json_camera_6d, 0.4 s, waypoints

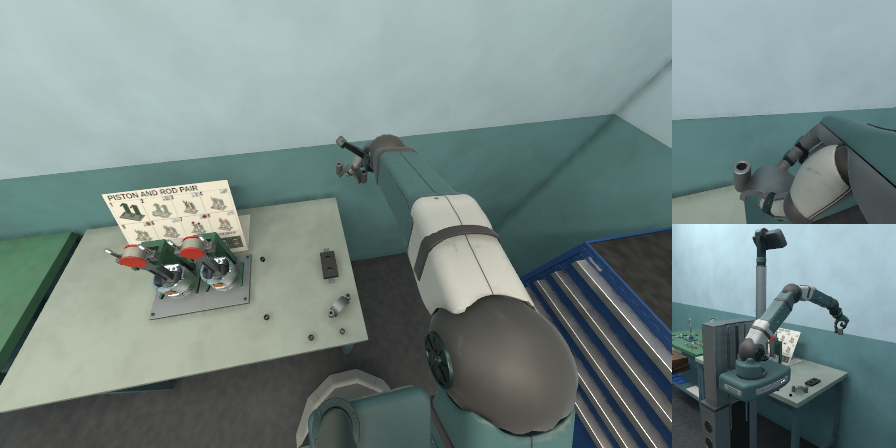R 51 -167 674, -44 30 85, 48 -72 50, 17, tips 16 24 124, 16 67 125, 6 45 63. Base. Head 79 55. Camera 841, 0 -57 -82
{"arm": {"position": [0.051, -0.167, 0.674], "rotation": [-0.755, -0.633, -0.174, 0.484, -0.716, 0.504], "gripper": 0.017, "thumb": [0.016, 0.024, 0.124], "index": [0.016, 0.067, 0.125], "middle": [0.006, 0.045, 0.063]}, "base": [0.000, 0.000, 0.000], "head": [1.380, 0.961]}

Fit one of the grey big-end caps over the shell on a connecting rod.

{"arm": {"position": [0.048, -0.167, 0.673], "rotation": [-0.753, -0.634, -0.173, 0.489, -0.716, 0.498], "gripper": 0.001, "thumb": [0.019, 0.044, 0.118], "index": [0.018, 0.048, 0.119], "middle": [0.006, 0.045, 0.063]}, "base": [0.000, 0.000, 0.147], "head": [1.380, 0.961]}
